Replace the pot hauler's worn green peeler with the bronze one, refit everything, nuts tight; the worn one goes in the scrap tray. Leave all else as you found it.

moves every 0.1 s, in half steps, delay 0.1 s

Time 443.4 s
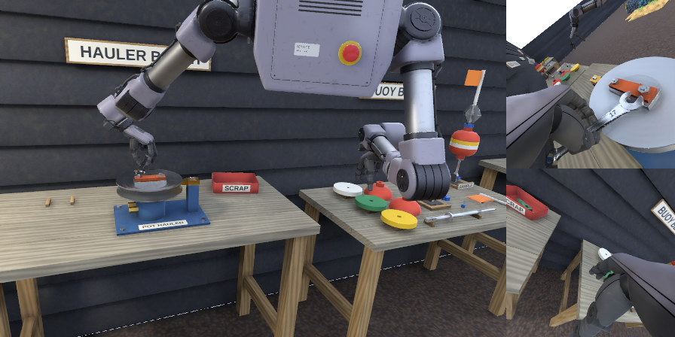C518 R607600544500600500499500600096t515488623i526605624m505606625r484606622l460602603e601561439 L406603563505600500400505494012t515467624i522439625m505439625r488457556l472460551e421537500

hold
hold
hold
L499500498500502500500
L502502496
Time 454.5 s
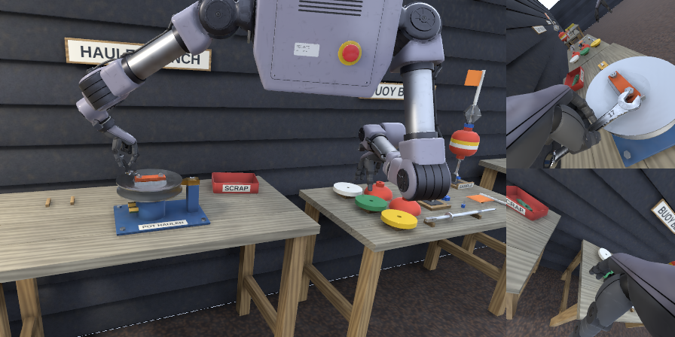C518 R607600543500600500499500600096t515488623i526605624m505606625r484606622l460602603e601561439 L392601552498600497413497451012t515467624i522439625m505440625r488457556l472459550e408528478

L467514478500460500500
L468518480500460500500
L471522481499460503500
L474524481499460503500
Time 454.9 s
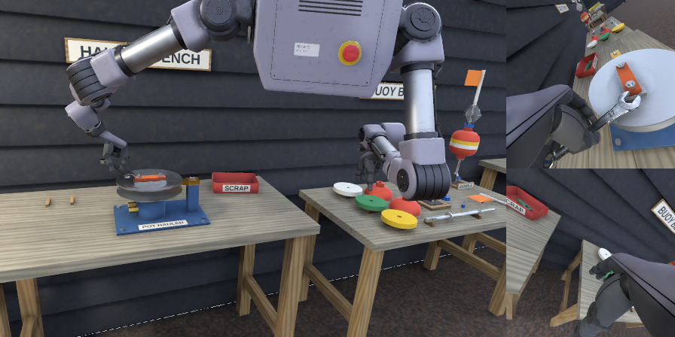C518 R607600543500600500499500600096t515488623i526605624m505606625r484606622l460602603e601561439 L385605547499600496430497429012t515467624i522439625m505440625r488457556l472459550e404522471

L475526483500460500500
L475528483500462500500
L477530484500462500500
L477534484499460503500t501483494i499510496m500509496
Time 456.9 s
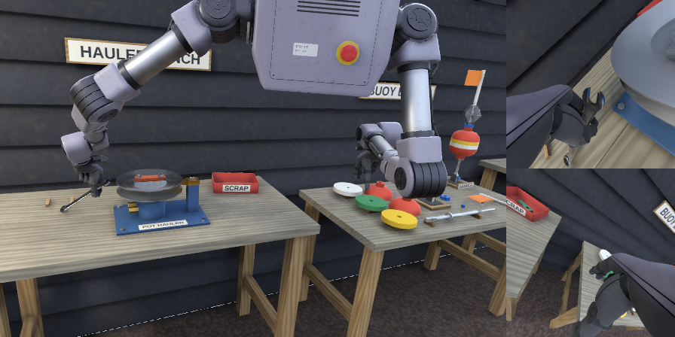C518 R604600548500600500497500600096t515488623i526605624m505606625r484606622l460602603e600560443 L370627538501600495510495401000t516454621i521446624m505450623r488457556l472459550e410532462

Lm500505498 B552516532
B559519537
Li499510496 B563520540
Lm500506497 B563520540
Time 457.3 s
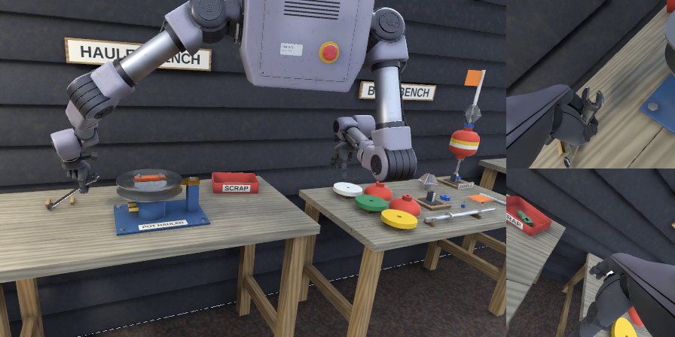C518 R588600577500600500488500599096t515488623i526605624m505606625r484606622l460602603e595561469 L355626545502600496520495402000t516454622i521446625m505450623r488457556l472459550e403532471

B562519539
B558518536
Lt502487494 B550516531
B541513526
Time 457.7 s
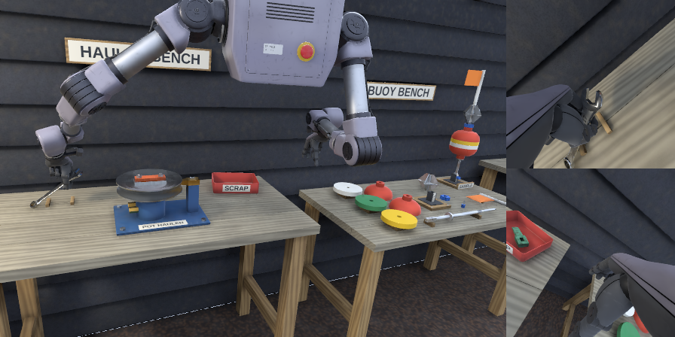C518 R566600607500600500477500597096t515488623i526605624m505606625r484606622l460602603e584561501 L338626550503600496531495405000t516454622i521446625m505450623r488457556l472459550e394532481

B530509519
B518505511
hold
hold
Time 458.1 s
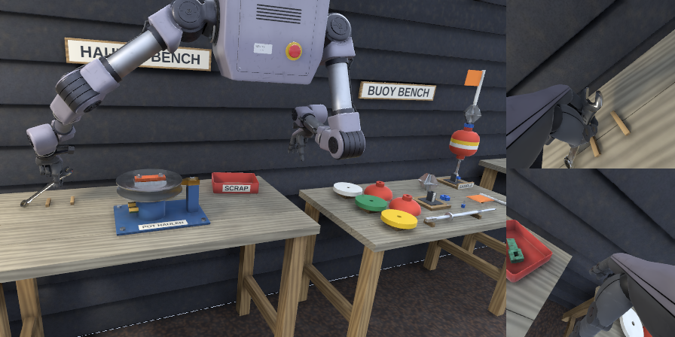C518 R555600620500600500472500596096t515488623i526605624m505606625r484606622l460602603e577561517 L331626552503600496535495407000t516454622i521446625m505450623r488457556l472459550e389532486

hold
hold
hold
hold
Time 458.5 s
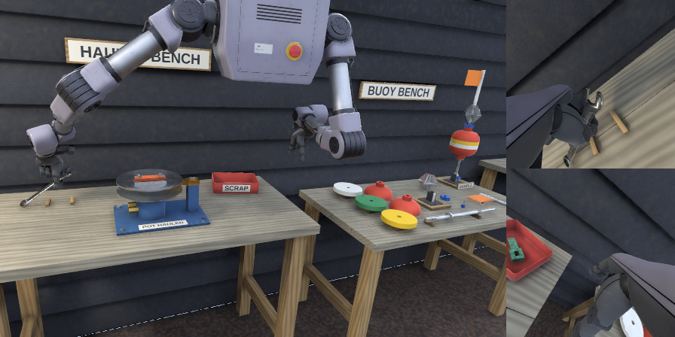C518 R556600619500600500472500596096t515488623i526605624m505606625r484606622l460602603e578561517 L331626551503600496535495407000t516454622i521446625m505450623r488457556l472459550e389532486

hold
L500526504
L499554510
L503564512
L501552513500502500500
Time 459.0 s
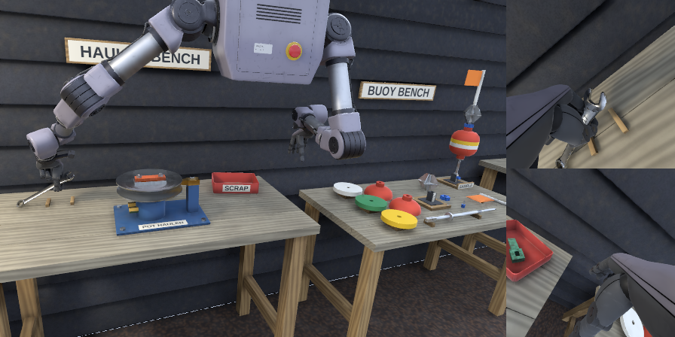C518 R555600619500600500472500596096t515488623i526605624m505606625r484606622l460602603e577561517 L331632552503600496535495407000t516454622i521446625m505450623r488457556l472459550e391537491

L499536510
L500524512
L503510508
hold
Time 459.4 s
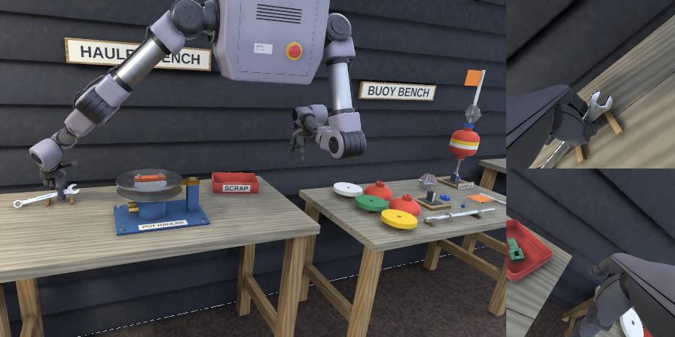C518 R556600619500600500472500596096t515488623i526605624m505606625r484606622l460602603e577561517 L331640554503600496534495406000t516454622i521446625m505450623r488457556l472459550e394543502

hold
hold
Lm500505497
Lt501495497i500504498m500499499r500501502l500501502
Lt500511501i501493500m500488501r500503506l500501504
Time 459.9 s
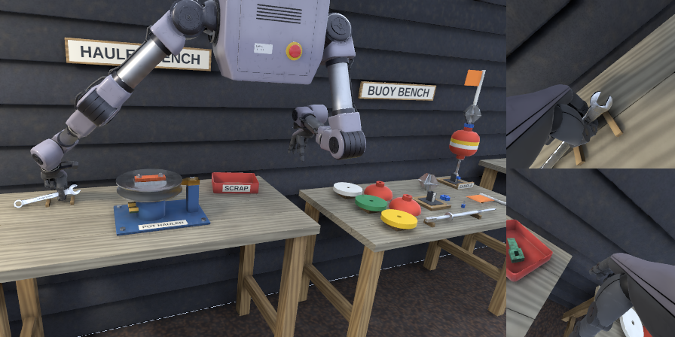C518 R556600619500600500472500596096t515488623i526605624m505606625r484606622l460602603e578561517 L332640555503600496534495406000t516454622i521446625m505450623r488457556l472459550e394543502

Lt499521503i501488501m500482502r500501507l501502507
Lt499521503i501486501m500483502r500501506l500501505
Li501490500r500501505l500501504
Ll500501503
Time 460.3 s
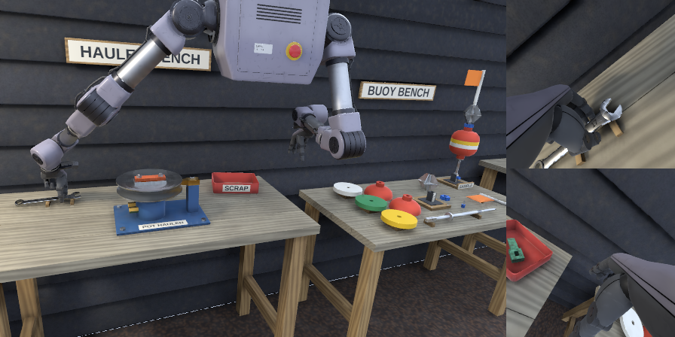C518 R556600619500600500472500596096t515488623i526605624m505606625r484606622l460602603e578561517 L331640555503600496534495406023t515472624i522434625m505433625r489459563l473462557e394543502

Li500499500
hold
Lm500501500
hold
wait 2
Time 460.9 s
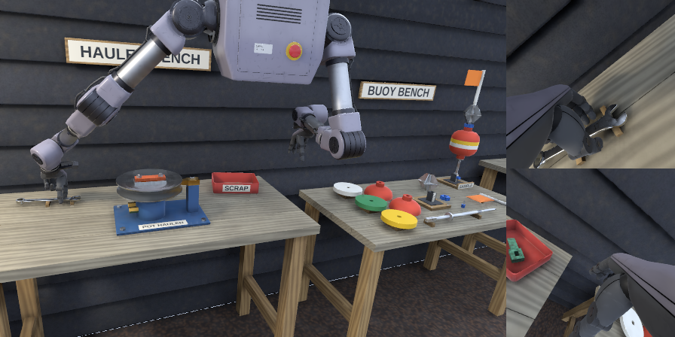C518 R556600619500600500472500596096t515488623i526605624m505606625r484606622l460602603e578561517 L332640555503600496534495406032t515477624i523430625m505430625r489460566l473462560e394543502

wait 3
L501486497t500503500i500496500m500496500
L501468497t500507500i501493500m500492500
L502446496t500510500i501490500m500490500
L509430499t500511500i501490500m500489500
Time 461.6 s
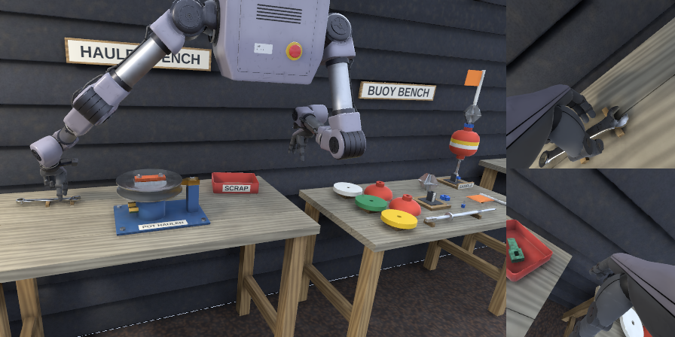C518 R556600619500600500472500596096t515488623i526605624m505606625r484606622l460602603e578561517 L332636554503600496535495406042t515481624i523425625m505425625r489460566l473462560e393541498

L521414496t500509500i501492500m500492500
L532408494m500495500
L532422494
L527442497
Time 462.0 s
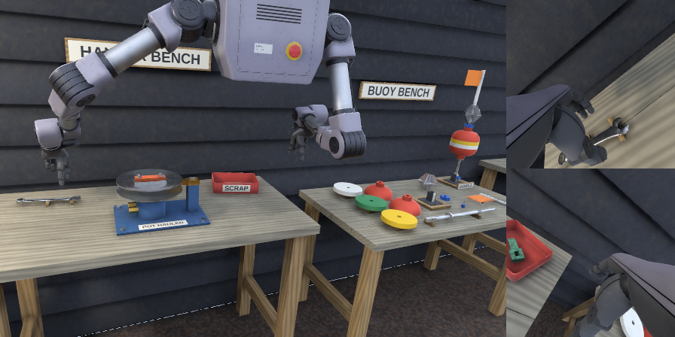C518 R556600619500600500472500596096t515488623i526605624m505606625r484606622l460602603e578560517 L336619553502600495534495406061t515492625i524415625m505415625r489460566l473462560e387528482

L516468499
L509488499
hold
L500500500
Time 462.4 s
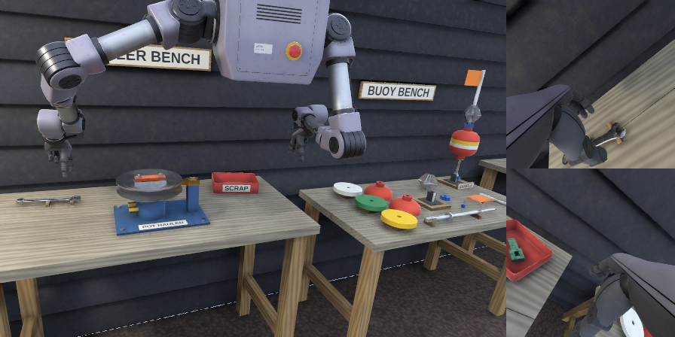C518 R556600619500600500472500596096t515488623i526605624m505606625r484606622l460602603e578561517 L339613553503600496534495406062t515492625i524415625m505415625r489460566l473462560e383516477

hold
hold
hold
hold
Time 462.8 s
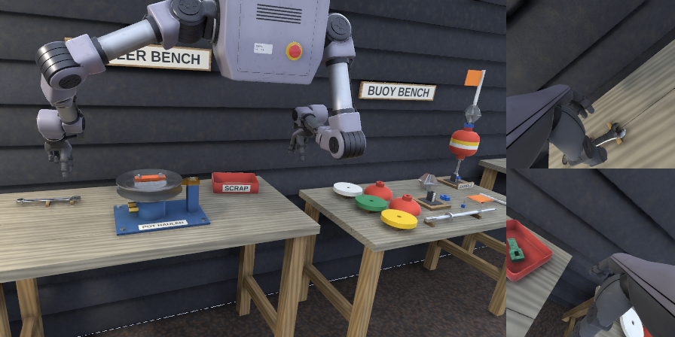C518 R556600619500600500472500596096t515488623i526605624m505606625r484606622l460602603e578561517 L339613553503600496534495406062t515492625i524415625m505415625r489460566l473462560e383516477

hold
hold
hold
hold
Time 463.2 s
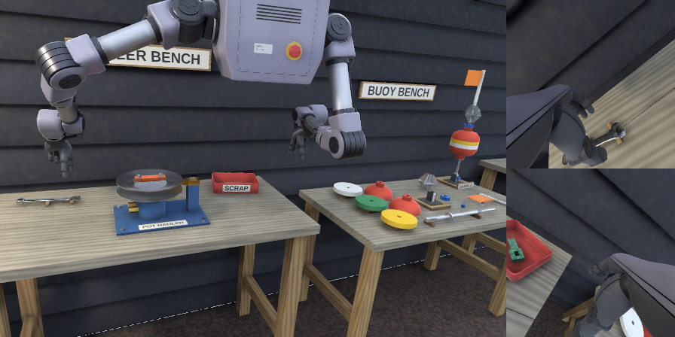C518 R556600619500600500472500596096t515488623i526605624m505606625r484606622l460602603e578561517 L339613553503600496534495406062t515492625i524415625m505415625r489460566l473462560e383516477

hold
hold
hold
hold
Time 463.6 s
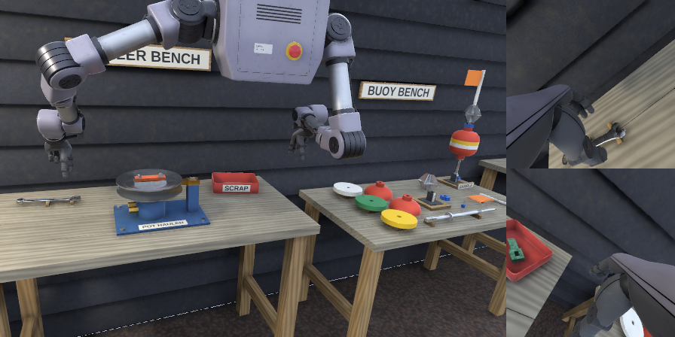C518 R556600619500600500472500596096t515488623i526605624m505606625r484606622l460602603e578561517 L339613553503600496534495406062t515492625i524415625m505415625r489460566l473462560e383516477

done
